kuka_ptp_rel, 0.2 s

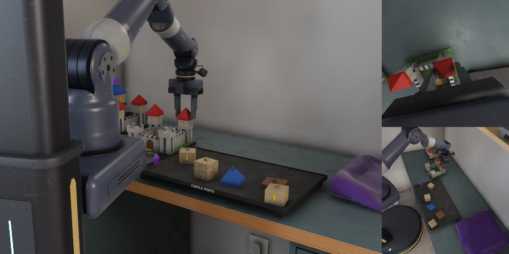R joints 6 69 46 0 65 9, 677 -68 848, 0 -1 -100, -26 -97 1, 48. Torso joints 527. Base. Camera -829 -439 1202, 94 22 -25, 23 -97 1

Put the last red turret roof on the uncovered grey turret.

PTP_REL {A1 0.00, A2 -0.06, A3 0.10, A4 0.00, A5 -0.06, A6 0.00}
GRIP(54.8)
